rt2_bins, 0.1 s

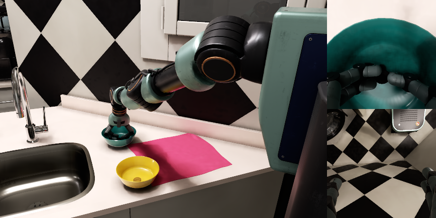R 411 -361 299, 0 0 -100, 0 100 0, 126, tips 0 -75 146, 12 74 147, -12 74 147. L 442 735 15, 14 16 -98, 50 -86 -7, 11, tips 0 17 130, 12 -8 130, -12 -14 131. Camera -446 142 627, 84 36 -40, 40 -92 2

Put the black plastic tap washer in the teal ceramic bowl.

0 128 128 128 128 128 128 0 128 128 128 128 128 128 128 128 128 128 128 128 128 128 128 227 128 129 128 128 126 128 128 126 128
